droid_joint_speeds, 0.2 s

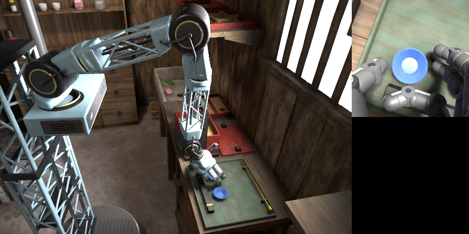R joints 11 66 5 119 -21 -30 76, 651 8 38, 42 19 -89, 43 -90 1, 76, tips 0 -51 176, 30 47 178, 0 48 178, -30 -25 126. Torso joints 740. Base. Camera 449 -827 937, 4 83 -56, 100 -5 -1

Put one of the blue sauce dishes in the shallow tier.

[0.00, 0.00, 0.00, 0.00, 0.00, 0.00, 0.00, 0.51, 0.000, 0.011, 0.000, 0.000, 0.000, 0.000, 0.000, -0.007, 0.002, 0.000, 0.000, 0.000, 0.000, 0.000, 0.000, 0.00]
